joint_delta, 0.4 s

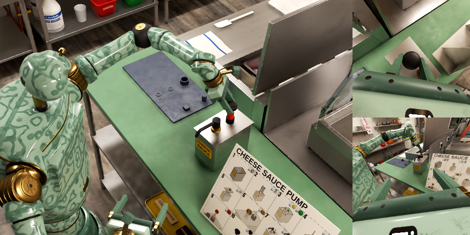R joints 43 46 8 108 -91 103 -72, 434 -250 351, 17 97 -19, 98 -16 11, 110. L joints 116 46 -101 85 -119 81 13, 639 278 244, 51 -4 -86, -9 -100 -1, 42. Torso joints 329. Base. Camera 641 -960 1450, -11 69 -72, 99 15 -1

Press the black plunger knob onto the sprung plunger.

R503500500500500500502500 L504493498487513515484490 T499 B500500500
